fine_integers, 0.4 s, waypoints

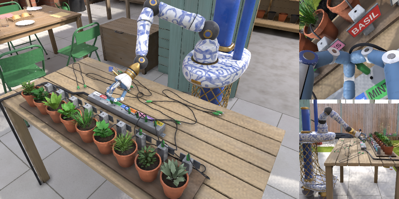R 639 -227 99, 88 -12 -47, -48 -33 -81, 0, tips 0 -6 134, 7 6 135, -7 5 134. Base. Camera 1229 480 736, -64 -49 -58, -60 80 -1
63897,-22715,9936,-18502,14107,-12191,0,0,-567,13411,737,562,13502,-745,456,13356,0,0,0

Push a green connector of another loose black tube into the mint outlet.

63531,-22403,9374,-18490,14104,-12190,0,0,188,12896,-290,-128,12692,87,-69,12696,3,8,1
